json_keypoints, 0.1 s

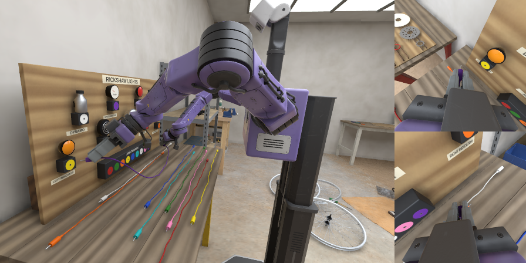R 604 -277 80, 63 -44 -64, -58 -82 0, 12. L 574 366 226, 61 47 -64, 61 -80 0, 12. Base. Camera 192 827 435, 17 -96 -22, -98 -19 6
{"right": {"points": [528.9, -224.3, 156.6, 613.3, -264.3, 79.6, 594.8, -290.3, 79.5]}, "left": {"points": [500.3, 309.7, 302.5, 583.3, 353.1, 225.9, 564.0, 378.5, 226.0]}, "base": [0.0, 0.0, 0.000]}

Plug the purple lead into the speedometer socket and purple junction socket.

{"right": {"points": [510.0, -217.7, 160.3, 596.1, -251.5, 83.3, 586.8, -269.2, 83.2]}, "left": {"points": [483.5, 269.2, 340.7, 569.3, 304.7, 264.1, 559.5, 322.7, 264.1]}}
